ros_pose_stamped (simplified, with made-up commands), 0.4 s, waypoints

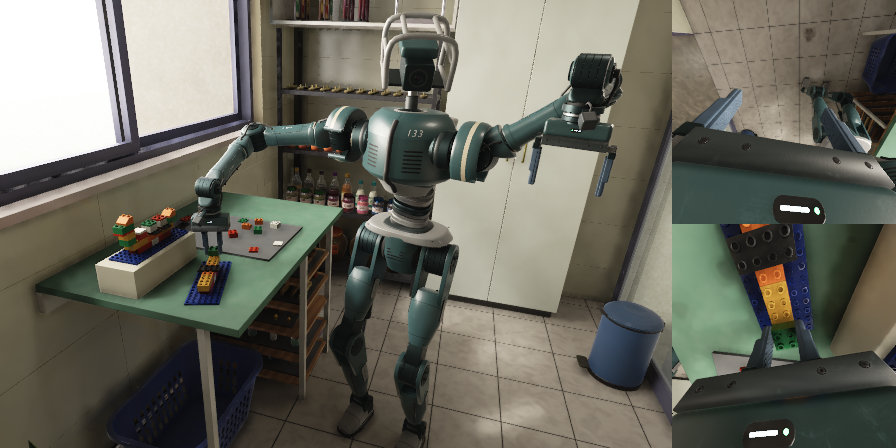R 435 -452 68, -1 1 -100, 63 -78 -1, 30. L 332 479 451, 0 0 -100, 0 -100 0, 110. Base. Camera 1275 559 679, -78 -51 -37, -56 83 4
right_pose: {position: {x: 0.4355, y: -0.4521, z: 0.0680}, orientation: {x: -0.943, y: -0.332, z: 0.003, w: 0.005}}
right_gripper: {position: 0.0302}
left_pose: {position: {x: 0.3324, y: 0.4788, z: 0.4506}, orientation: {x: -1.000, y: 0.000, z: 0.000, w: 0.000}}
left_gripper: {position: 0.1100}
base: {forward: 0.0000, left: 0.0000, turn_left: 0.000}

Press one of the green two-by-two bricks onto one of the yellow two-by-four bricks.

right_pose: {position: {x: 0.4358, y: -0.4519, z: 0.0687}, orientation: {x: -0.941, y: -0.339, z: 0.004, w: 0.004}}
right_gripper: {position: 0.0208}
left_pose: {position: {x: 0.3324, y: 0.4790, z: 0.4506}, orientation: {x: -1.000, y: 0.000, z: 0.000, w: 0.000}}
base: {forward: -0.0001, left: 0.0000, turn_left: 0.000}
